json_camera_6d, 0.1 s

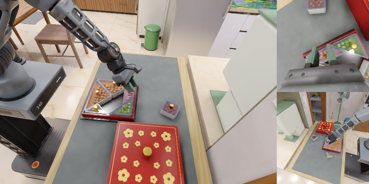R -28 -23 690, 48 72 50, -37 68 -63, 26. Camera 599, 5 -66 -75
{"arm": {"position": [-0.028, -0.023, 0.690], "rotation": [0.793, -0.120, -0.597, -0.371, 0.683, -0.629], "gripper": 0.026}}

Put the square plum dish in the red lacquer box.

{"arm": {"position": [0.019, -0.018, 0.670], "rotation": [0.796, -0.147, -0.588, -0.342, 0.692, -0.636], "gripper": 0.026}}
